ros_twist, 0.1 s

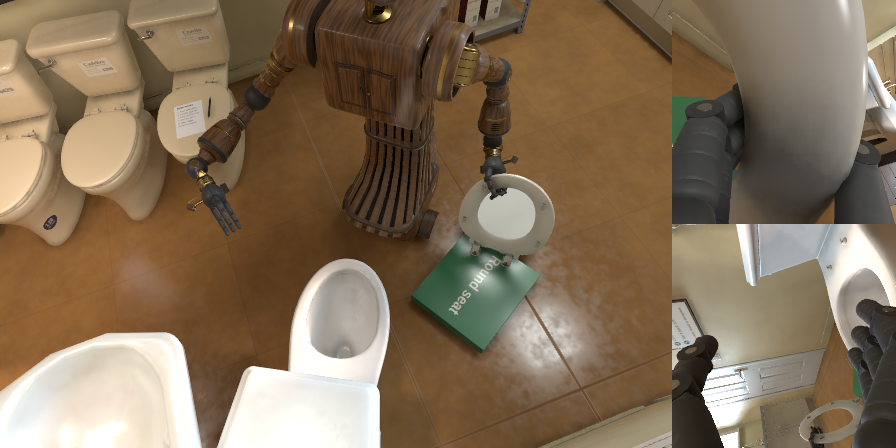R 599 -324 745, 52 82 -22, -9 -21 -97, 116, tips 0 -68 145, 23 66 147, 0 65 147, -23 66 147. L 24 440 526, 94 32 -8, 27 -60 75, 0, tips 0 6 139, 23 -12 146, 0 -9 145, -23 -20 145. Camera 1054 462 2027, -39 -30 -87, -43 90 -12

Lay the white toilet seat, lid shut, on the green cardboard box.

right_twist: {linear: {x: 0.000, y: 0.000, z: 0.000}, angular: {x: 0.00, y: 0.00, z: 0.00}}
right_gripper: {position: 0.116}
right_thumb: {thumb_x: 0.000, thumb_y: 0.000, thumb_z: 0.000}
right_index: {index_x: 0.000, index_y: 0.000, index_z: 0.000}
right_middle: {middle_x: 0.000, middle_y: 0.000, middle_z: 0.000}
right_ring: {ring_x: 0.000, ring_y: 0.000, ring_z: 0.000}
left_twist: {linear: {x: -0.001, y: -0.025, z: -0.008}, angular: {x: 0.09, y: -0.01, z: 0.01}}
left_gripper: {position: 0.000}
left_thumb: {thumb_x: 0.000, thumb_y: 0.000, thumb_z: 0.000}
left_index: {index_x: 0.000, index_y: 0.000, index_z: 0.000}
left_middle: {middle_x: 0.000, middle_y: 0.000, middle_z: 0.000}
left_ring: {ring_x: 0.000, ring_y: 0.000, ring_z: 0.000}
